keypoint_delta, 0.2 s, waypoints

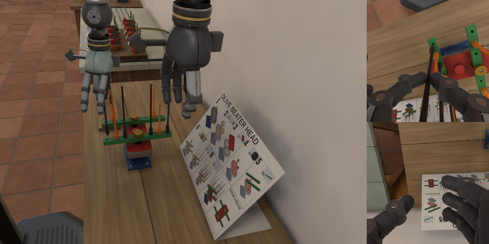R 20 269 431, -1 100 1, -30 -1 95, 34, tips 0 -26 145, 23 25 147, 0 26 147, -23 25 147. L -209 431 694, -2 100 -9, 13 9 99, 1, tips 0 11 145, 23 -78 145, 0 -8 146, -23 -78 145. Base. Camera 746, 4 59 81, 100 -8 0

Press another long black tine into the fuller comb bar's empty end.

R500500500501500496499500505t500500500i500501500m500500500r500499500 L497508500499499496500500505t500495498i500500500m500511495r500500500 B500500500
